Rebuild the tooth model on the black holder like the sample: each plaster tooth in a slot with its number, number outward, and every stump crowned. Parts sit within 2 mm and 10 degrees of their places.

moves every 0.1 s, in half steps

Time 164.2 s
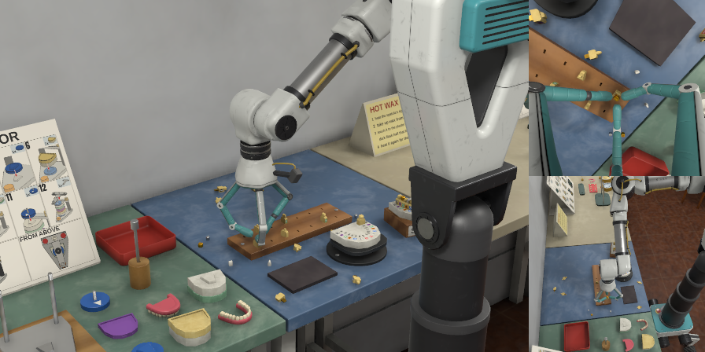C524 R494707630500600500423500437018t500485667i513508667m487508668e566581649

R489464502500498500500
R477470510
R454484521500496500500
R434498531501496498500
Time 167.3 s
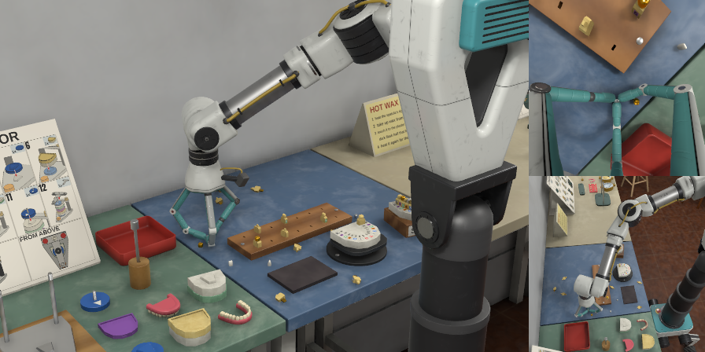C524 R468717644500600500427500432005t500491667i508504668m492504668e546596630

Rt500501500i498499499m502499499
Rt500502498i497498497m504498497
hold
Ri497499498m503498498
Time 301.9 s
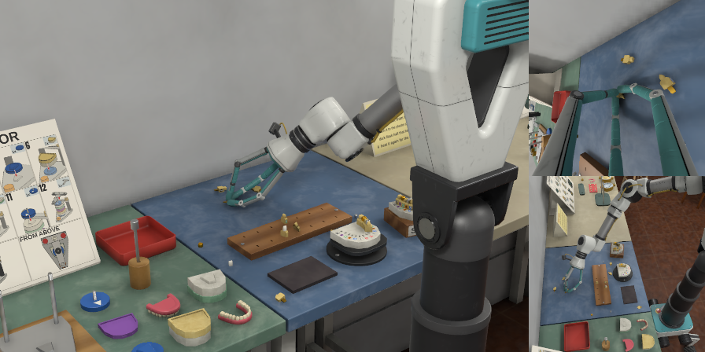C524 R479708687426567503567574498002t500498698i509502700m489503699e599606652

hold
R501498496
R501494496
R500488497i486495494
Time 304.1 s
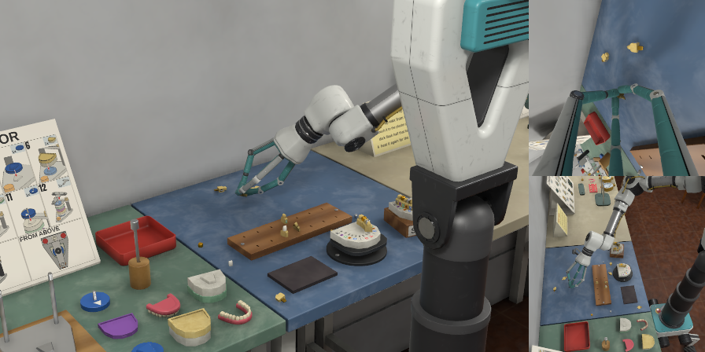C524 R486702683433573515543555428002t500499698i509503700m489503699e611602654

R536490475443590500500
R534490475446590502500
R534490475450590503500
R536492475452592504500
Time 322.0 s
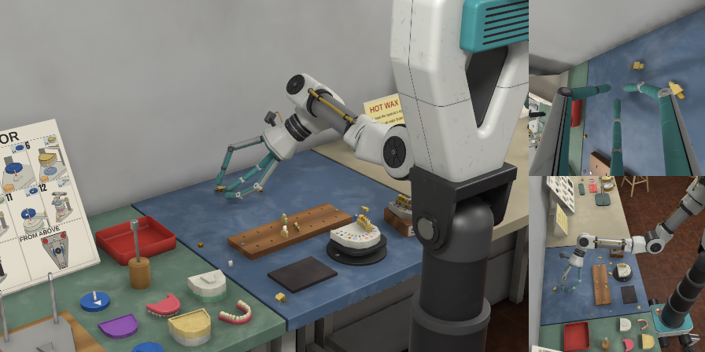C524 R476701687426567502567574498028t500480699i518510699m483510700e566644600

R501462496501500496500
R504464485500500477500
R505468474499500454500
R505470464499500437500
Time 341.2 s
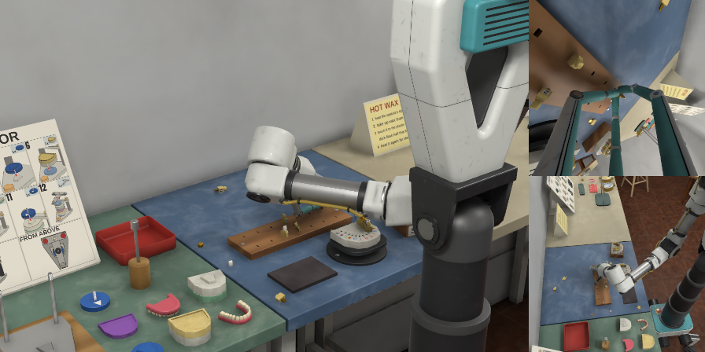C524 R528703669536570561544429556002t500499697i509503700m489503699e581656581

R498502499
R498502499
hold
hold
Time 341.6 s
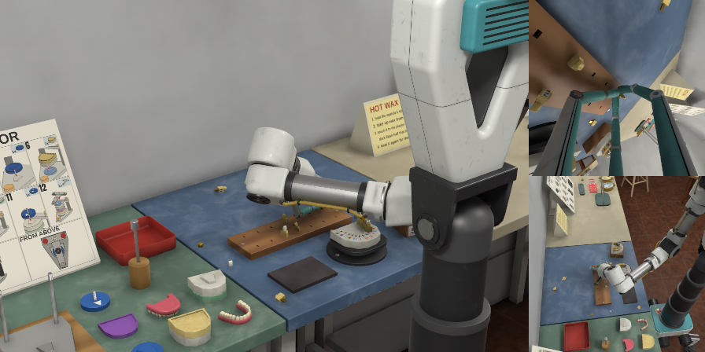C524 R528704669536570561544429556002t500499697i509503700m488503699e581656581

hold
hold
hold
hold
R500500497
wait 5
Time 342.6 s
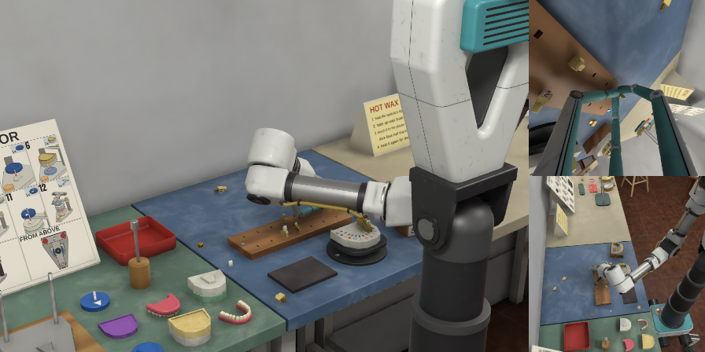C524 R528704669536570561544429556002t500499697i509503700m488503699e581656581

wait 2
R501500498
R501502498
hold
R500502497
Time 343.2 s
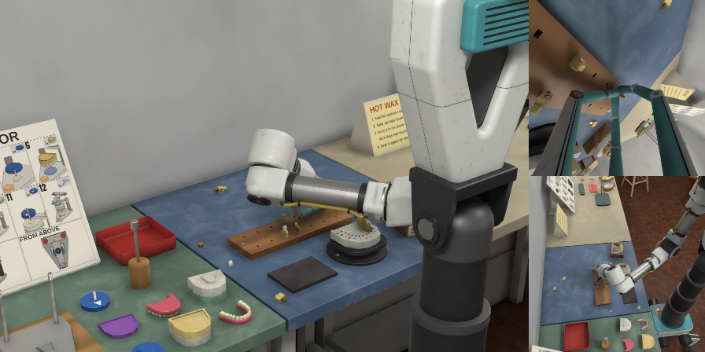C524 R528704669536570561544429556002t500499697i509503700m488503699e581656581

hold
hold
hold
hold
Rt500502499i488495495m509498497
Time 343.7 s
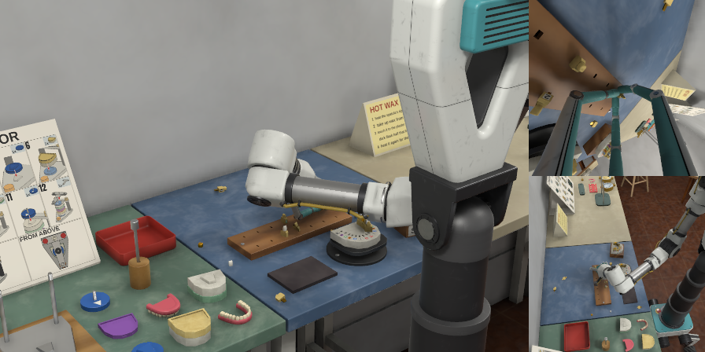C524 R528705669536570561544429556002t500499697i509503700m488503699e581656581

Rt500493501i496500497m503501499
Rt500484502i505505499m497505501
Rt500483502i508507500m494507501
R500500497t500483502i509507500m494506501
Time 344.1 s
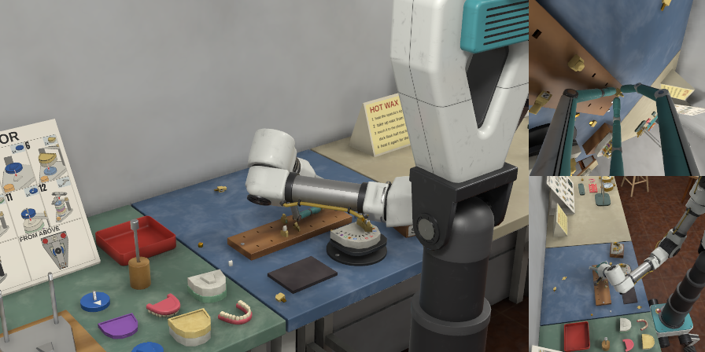C524 R528704669536570561544429555017t500491697i515508699m484509699e581656581

Rt500484503i505503501m497502501
Rt500483503i501501500m499500500
Rt500482504
R498506496497500500500t500480505
R498504496495502504500t500479505
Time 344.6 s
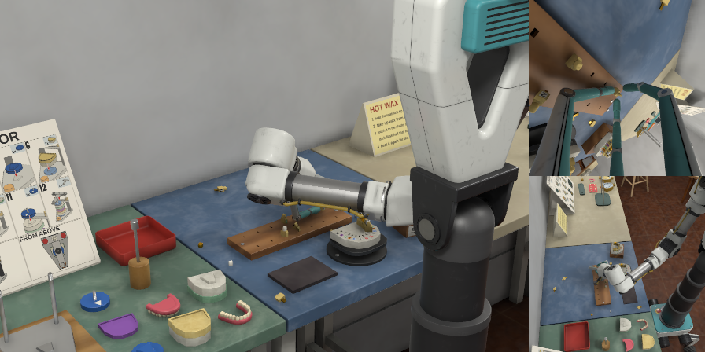C524 R528704669536570561544429555022t500488697i517510699m482510699e581656581

R500502497488506509500t500478505
R500500500478510516500t500477505e494496508
R500496503469514524500t500476505
R502494507461516529500t500476505
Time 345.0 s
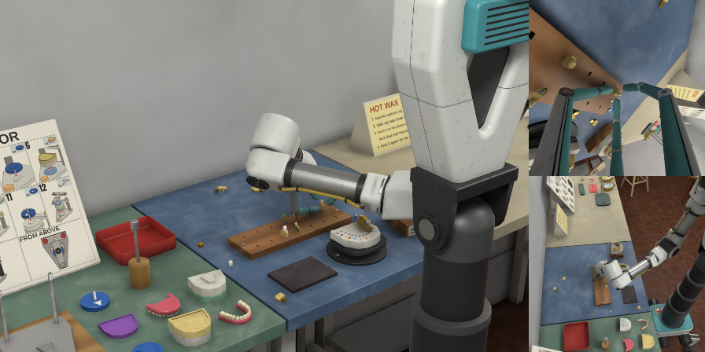C524 R528703669533578553552438559025t500484698i517510699m482510699e579656582

R502494507458518533500t500477505
R504496508457520535500t500478505
R505500506453500533500t500481504
R506502505451464529500t500484503
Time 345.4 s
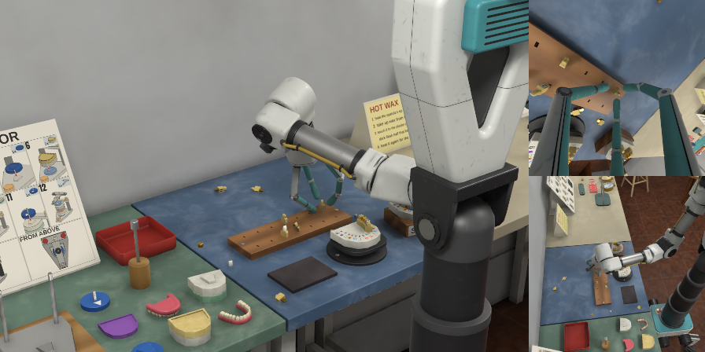C524 R528702670520593530566464566031t500475701i517510699m482510699e575654585

R509504504448428523500e536500552
R509506504447408518500t500491502e539492574
R508506506454396508500t500495501
R505502504470388503500t500500501
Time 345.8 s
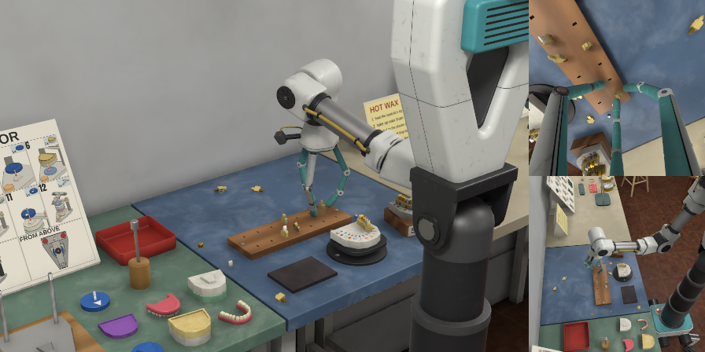C524 R528703669503600509539491592036t500467702i517510699m482510699e581653595

R503500500486382499500t500504500
R502498497494378501500t500507499
R502496497497378500500t500509498
R501496498499378502500t500509498
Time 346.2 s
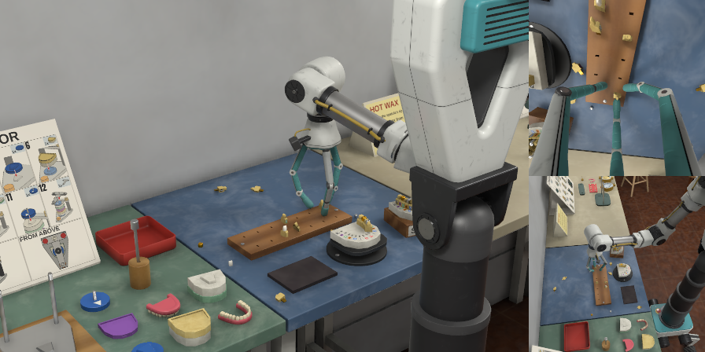C524 R528704669500600500465500594032t500474701i517510699m482510699e589651604

R500496500500378500500t500506498
R499498502500378500500
R500498500500400500500
R500498500499436502500
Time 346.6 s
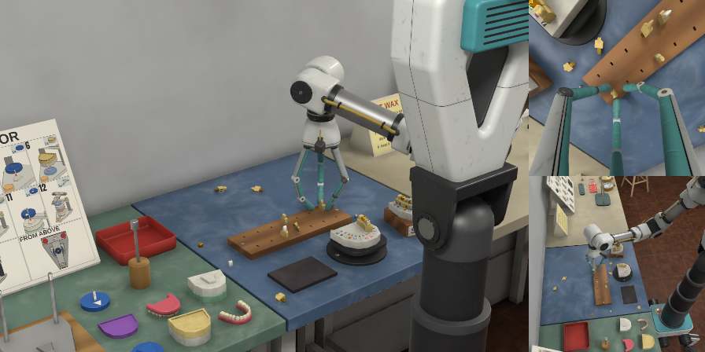C524 R528704670501600501414500551028t500480699i517510699m482510699e598649612

hold
hold
hold
R500498497
hold
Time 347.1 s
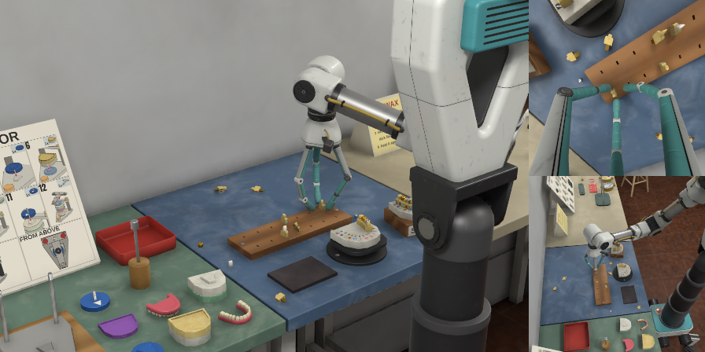C524 R528704670500600500408500540028t500480699i517510699m482510699e599648614

hold
R500500497t500501500i498499500m502499500
R500502497t500506499i493495498m508496498
Rt500504500i497498500m504498500
Rt500504501i497498501m503498501
Rt500499501i498499501m498501501
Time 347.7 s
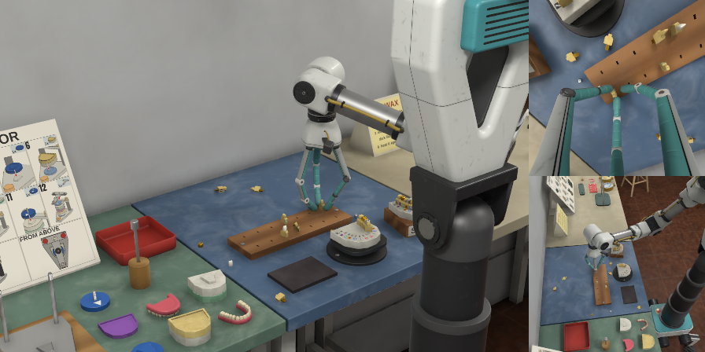C524 R528704670500600500408500540018t500484700i513508699m487508699e599648614

Ri496498500
Ri495497500
R500498497
Ri496497500
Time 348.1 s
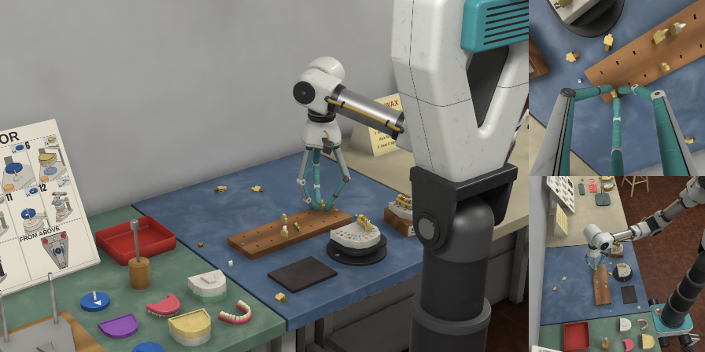C524 R528704670500600500408500540015t500483700i508504700m486508700e599648614

Ri495497500
hold
Rt500506498i496498498m506496498
R500498497t500504500i499499500m502499500
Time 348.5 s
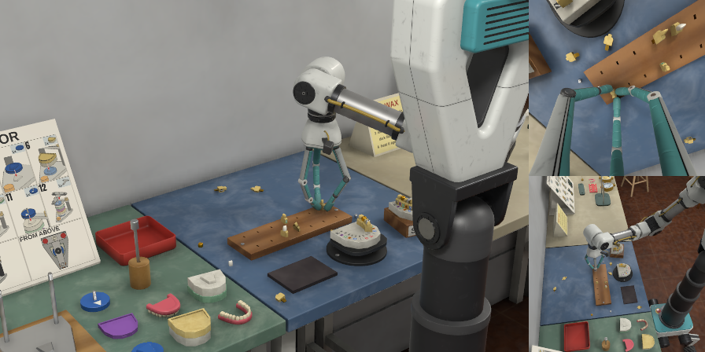C524 R528704670500600500408500540009t500485699i502501699m487508699e599648614

Rt500501500m499500500
Rt500503499i495497498m504497498
Rt500507497i490495495m510494496
Rt500508497m511494496
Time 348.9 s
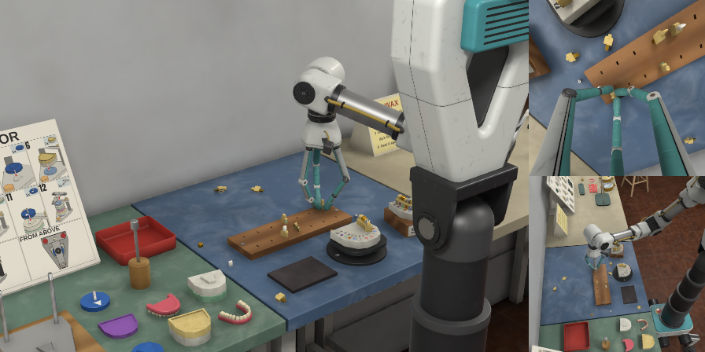C524 R528704670500600500408500540006t500486699i501500698m488507699e599648614

Rm509494497
hold
Rt500506498i493495497m508493497
hold
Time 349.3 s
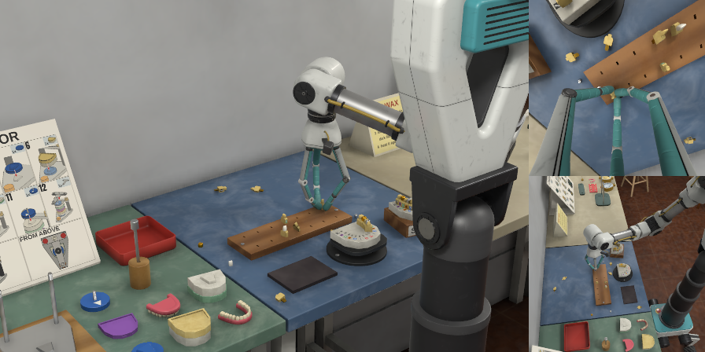C524 R528704670500600500408500540005t500487699i500500698m489507699e599648614

hold
R500494497
R500488497
R500480497
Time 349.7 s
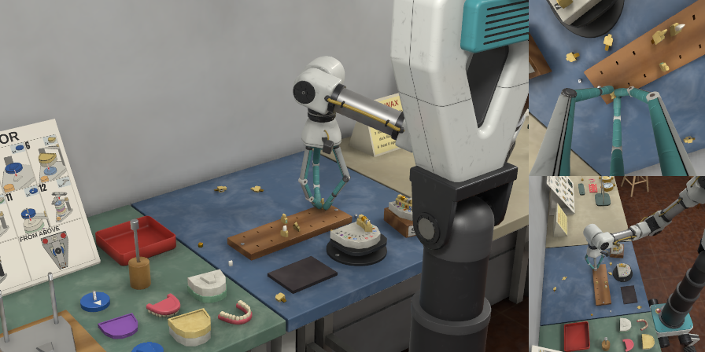C524 R528704670499600500408499540005t500487699i500500698m489507699e599648614

R500472497
R501460496
R500446493501498498500t500507498i494497498m508493497
R506424485501494498500
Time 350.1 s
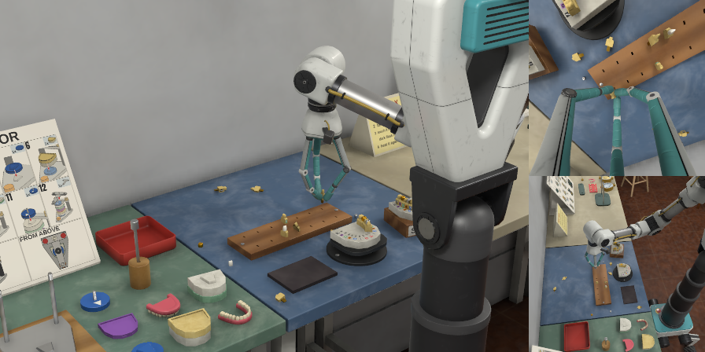C524 R528697669500600500408500539005t500487699i500500699m489507699e599647615

R510404473501490498500e523482532
R521398451501482498500e568460563
R535404429501474498500e602442584
R549426404502468497500e615440576
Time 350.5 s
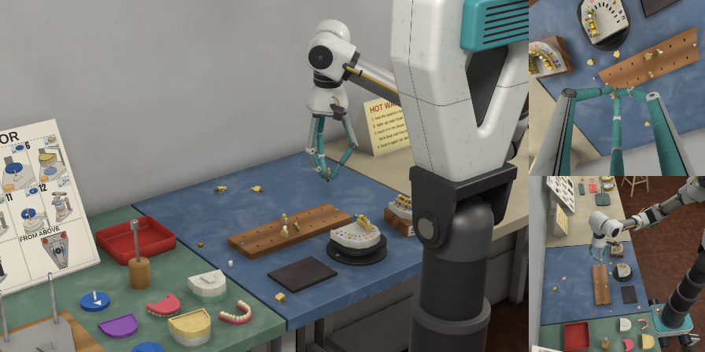C524 R532681662500600503404499529005t500487699i500500699m489507699e607643622

R556446387501464496500i494496497m508492497e611446558
R558462379501460496500e603444549
R558472376500458497500e597436547
R558492376500458497500e590430547
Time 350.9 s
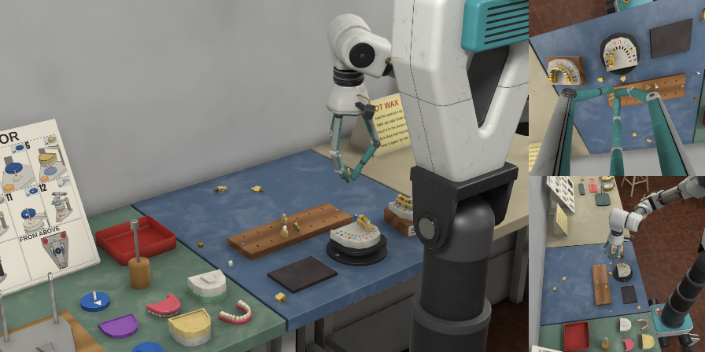C524 R541675643501600505400501507005t500486699i500500699m488507699e624633631

R557514380499460494500e579428544
R548550399499466494500e565438533
R535576426498476496500e549464514
R521582456498484499500
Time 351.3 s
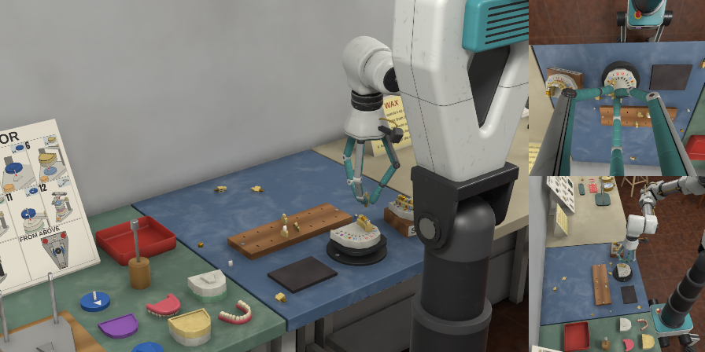C524 R548681629502600507401503490005t500486699i500500699m488507699e635624636

R511572476
R506546489
hold
hold
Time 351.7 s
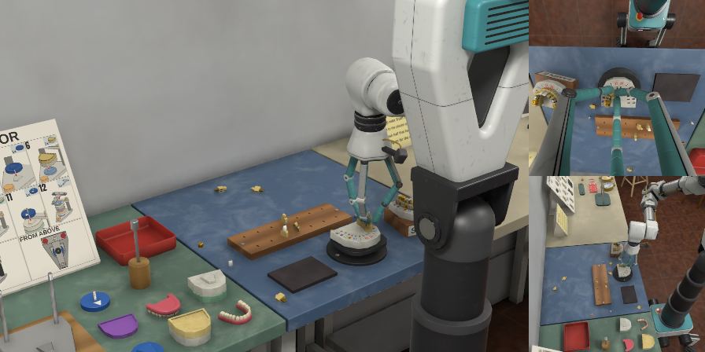C524 R549691626502600506401503487005t500486699i500500699m488507699e637625635

Ri495497498m508491496
hold
hold
hold
R500506497
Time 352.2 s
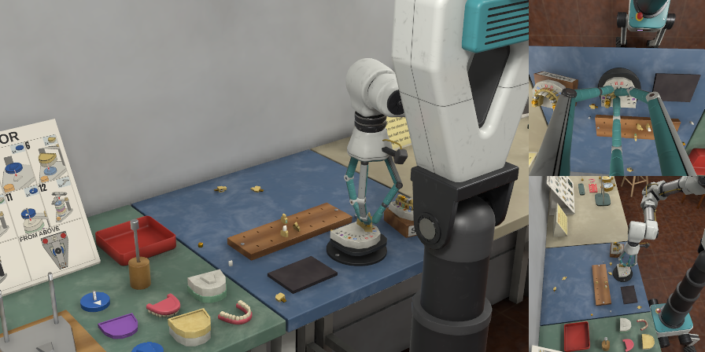C524 R549691626502600506401503487005t500486699i500500699m488506699e637625635

R498514499503500500500
R498518499
R497516498
R500510500503500500500
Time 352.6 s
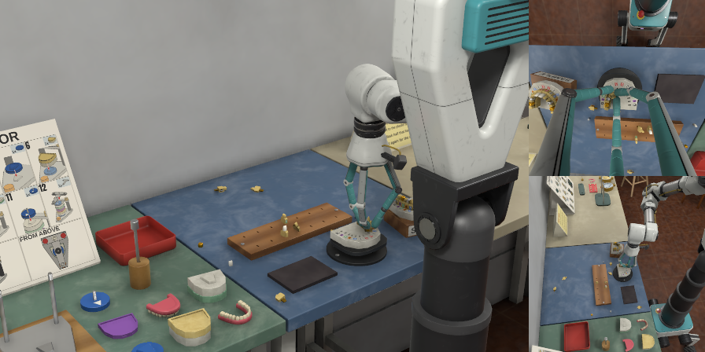C524 R549694627502600507401503487005t500486699i500500699m488506699e637626634

R502506501
R502504501
R500504500
hold
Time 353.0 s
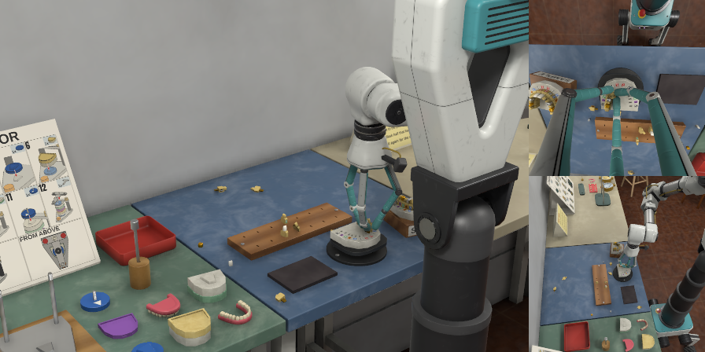C524 R549695627503600508401504487005t500486699i500500699m488506699e637626634

R498502499
hold
R500500497
Ri496498498m509492495
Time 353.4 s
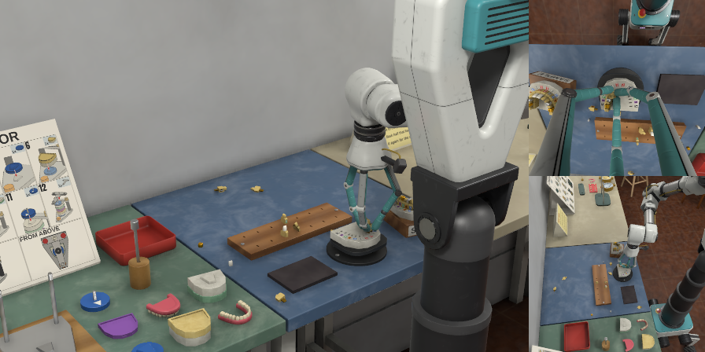C524 R549695627503600508401504487005t500486699i500500699m488506699e637626634

hold
hold
hold
hold
R500500497
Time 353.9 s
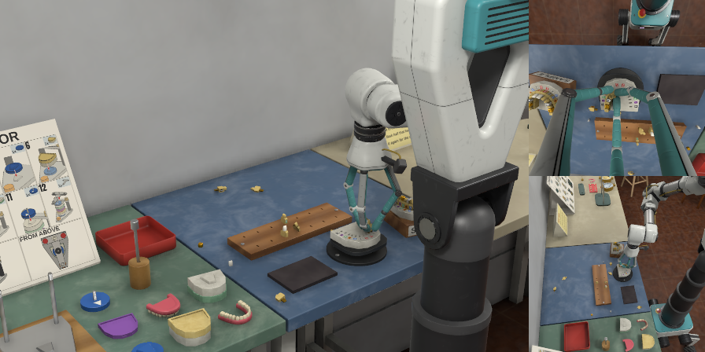C524 R549695627503600508401504487005t500486699i500500698m489506698e637626634

R500502497
R500506497
R500506497
R500506497
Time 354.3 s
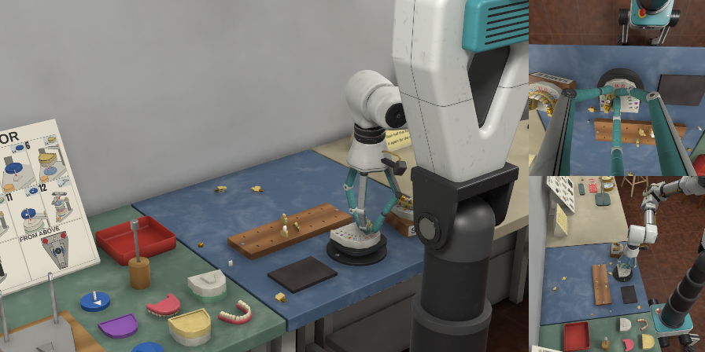C524 R549697627503600508401504487005t500486699i500500698m489506698e638627633

hold
R500502497i497497499m508492497
hold
hold
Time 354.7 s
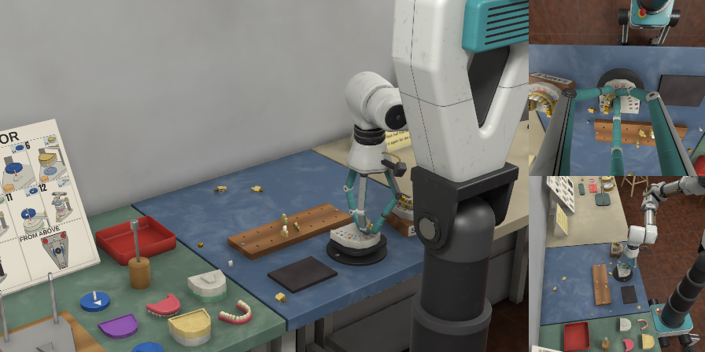C524 R549697627503600508401504487006t500486699i501500699m489507698e638627633

hold
Rt500506498i497498499m507494497
Rt500502499i499499499m502498499
Rt500499500i501500500m499500500
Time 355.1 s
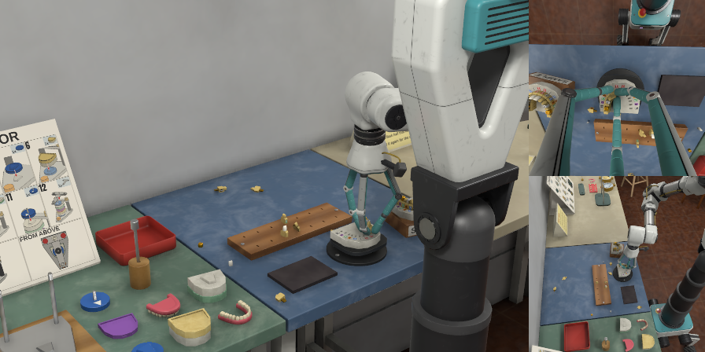C524 R549697627503600508401503487007t500486699i501500699m488507699e638627633

Rt500499500i501501500m499500500
Rt500498500i502501500m498501500
Rt500498500i503501500m498501500
Rt500495500i507504500m495503500
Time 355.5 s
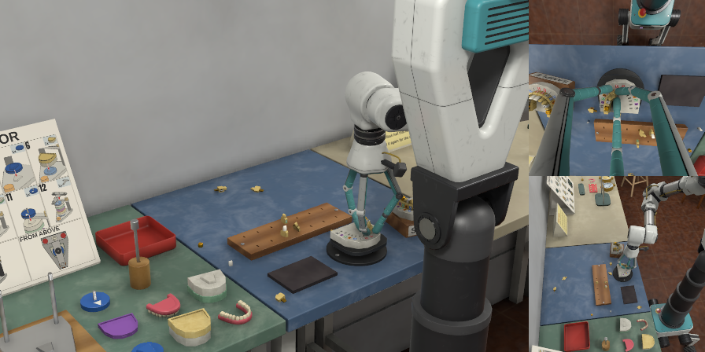C524 R549697627503600508401504487012t500483699i504501699m486509699e638627633

Ri511507500
Ri514509501
Rt500501500i513508501m500500501
Ri510507502
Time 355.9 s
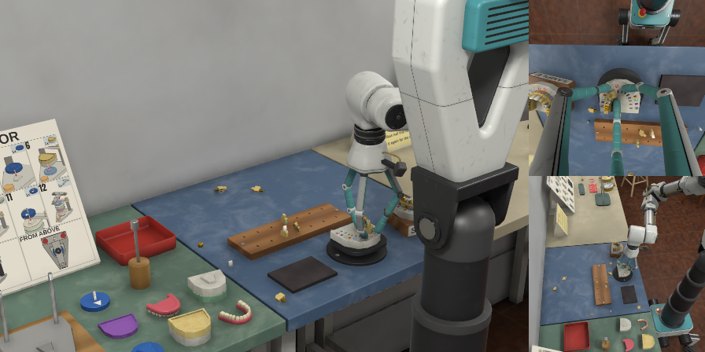C524 R549697627502600508401503487027t500480699i516509698m482511699e638627633

Ri508505501
Rt500500501i506504502
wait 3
R498490496
R498480496i504503503
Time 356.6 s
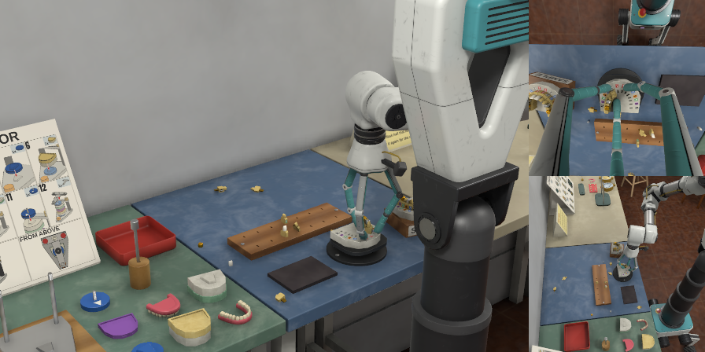C524 R549697627502600508401503487029t500480700i519511699m483510700e638627633

R500464497i503502502
R498454496500502500500i496498500
R488456486500510503500i495497499
R476468472499520504500
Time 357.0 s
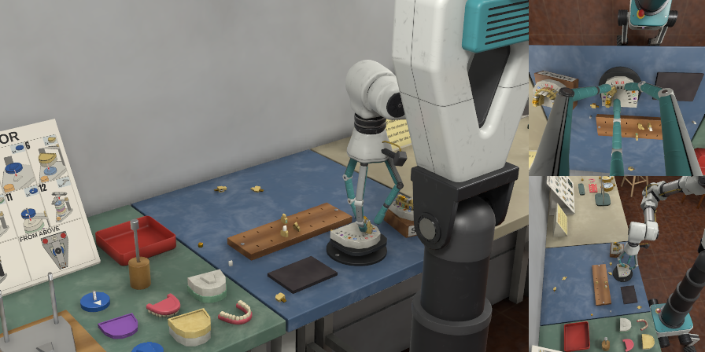C524 R549691627502600507401503488029t500480700i519512701m483510700e637626634

R453484450500536507500i498498499
R434498431498550509500i499499499
R419510415497558510500
R412516407496562512500
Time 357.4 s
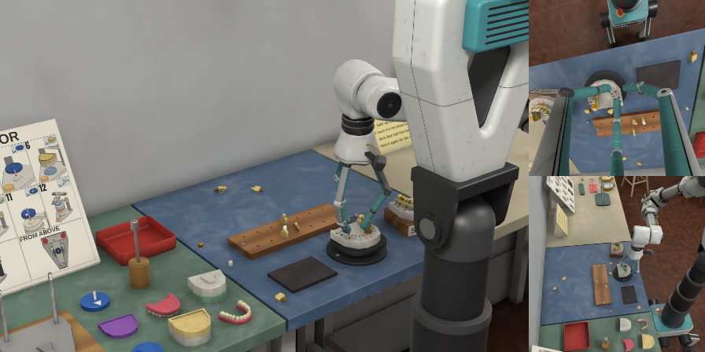C524 R539690617499600506401498513027t500480700i517510699m483510700e627634630

R410522403496564512500
R409524402495564514500
R409526402493564512500e423562420
R409526402493564512500e426556415
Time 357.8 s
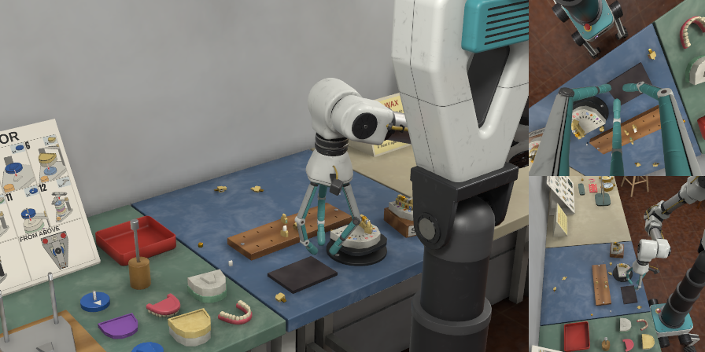C524 R524694602494600504412493548027t500480700i517510699m483510700e613646617

R412528407493562512500
R419532412494558511500
R435534429493548510500
R454534448495536506500
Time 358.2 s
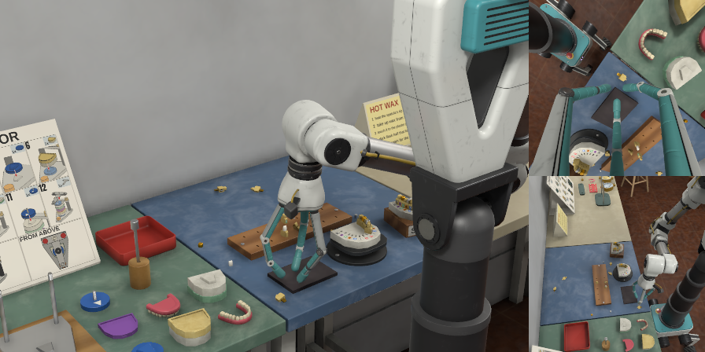C524 R509699588490599503433491574027t500480700i517510699m483510700e602654603

R474524471496522505500
hold
hold
hold
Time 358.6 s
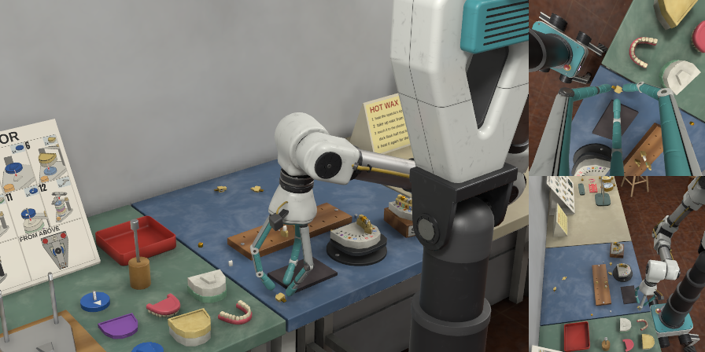C524 R506702584488599502441491580027t500480700i517510699m483510700e600656599

hold
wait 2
R500510497
R500520500502498501500
R501528498502496501500
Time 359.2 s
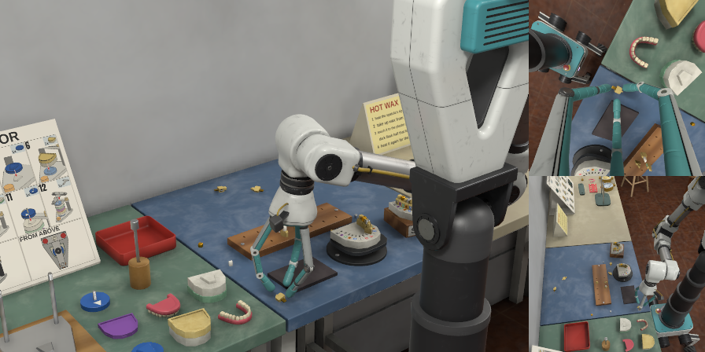C524 R506704585488599503441491580027t500480700i517510699m483510700e601656599

R501526498
R500522497
R500516497
hold
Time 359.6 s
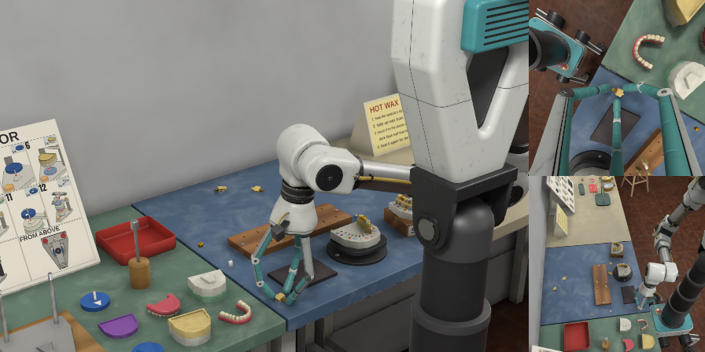C524 R506708585488599503440490579027t500480700i517510699m483510700e602656598

hold
Rt500499500
Rt500506500i496498500m505497500
hold
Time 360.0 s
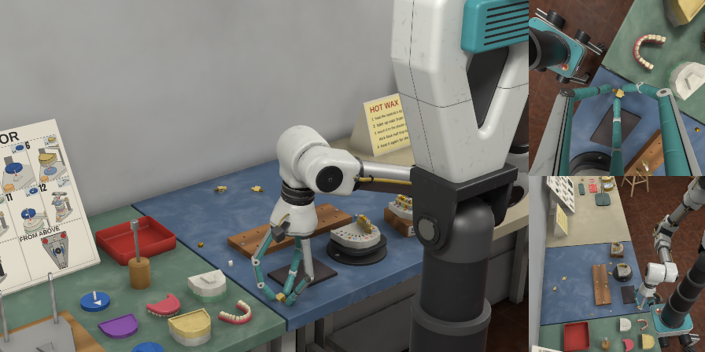C524 R506708585488599503440490579021t500484700i515509699m485509700e602656598

Rt500506500i496498500m505497500
Rt500506500i496498500m505497500
Rt500506500i496498500m505497500
Rt500502500i496497500m505497500
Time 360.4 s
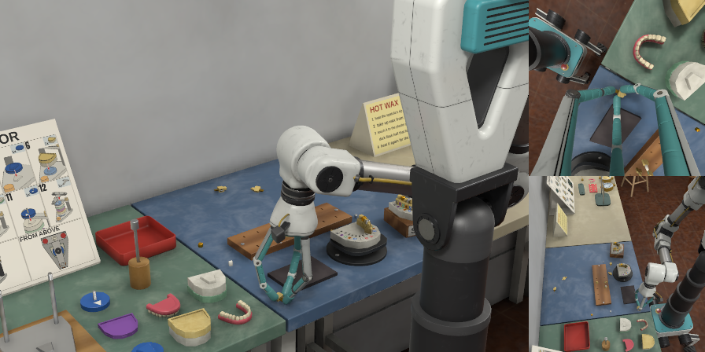C524 R506708585488599503440490579011t500490700i512507700m490506700e603656598

Rt500500499i495497500m500500499
Rm500500499
Ri494497499
Ri493496499
Ri496498499m503499499
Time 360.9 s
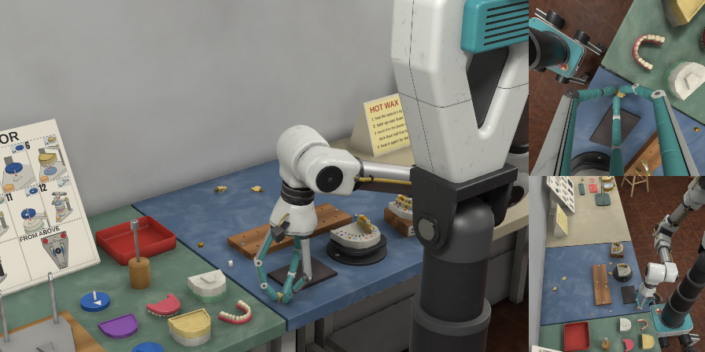C524 R506708585487599503440490579010t500490699i510506701m488506700e602656598

Rt500502499i494497497m505498498
hold
Ri495497498
hold
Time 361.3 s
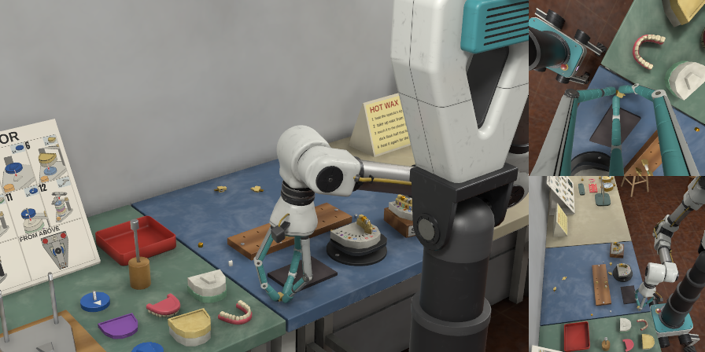C524 R506708585487599503440490579009t500491698i510505700m489505699e603656598

hold
R502500497498514499500
R508500496496530499500
R515500494494550501500e515512464
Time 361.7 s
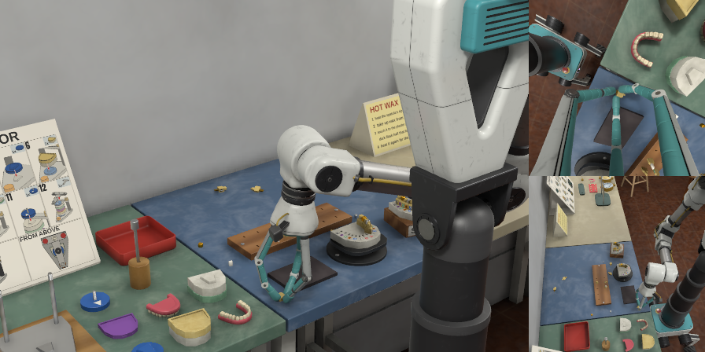C524 R507708585488599502447491585008t500491698i510504700m489505699e603656597

R518500493493562500500
R519500492492570501500
R519500492492572501500
R518500493494566501500
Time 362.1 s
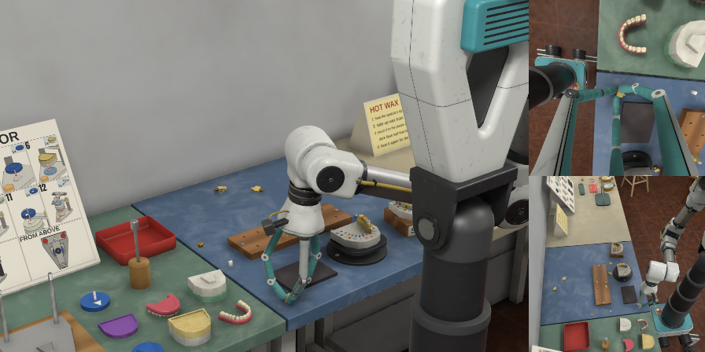C524 R510708584488599502483496598008t500491698i510504700m489505699e606659588

R516500495494556501500
R511500496497538500500
hold
hold
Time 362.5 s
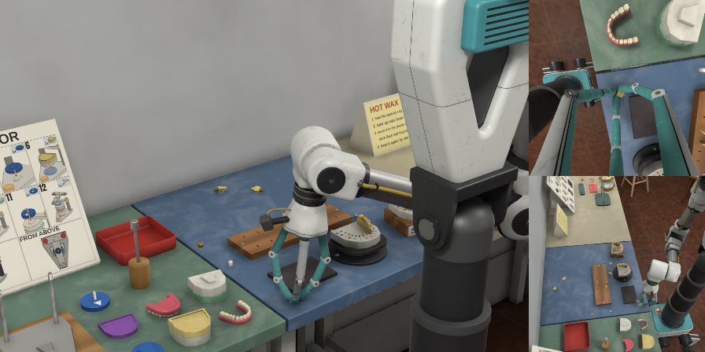C524 R512708583488599503504498600008t500491698i510504700m489505699e608661581

hold
hold
Rt500499500i495500498m503500499
Rt500495501i500502499m499502500
Rt500491501i505505500m495504500
